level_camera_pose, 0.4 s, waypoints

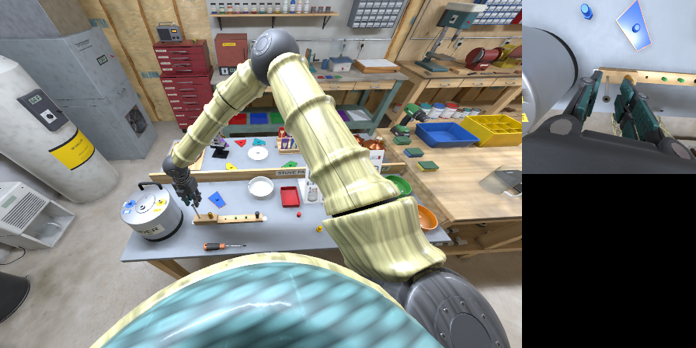R -317 688 452, -1 100 0, 99 1 -16, 33. Base. Head -20 48. Camera 871, 0 74 67, 100 0 0
R421672363499600500599501484033 B500500500 E500500

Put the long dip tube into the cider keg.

R421673363499600500599501484010 E501500
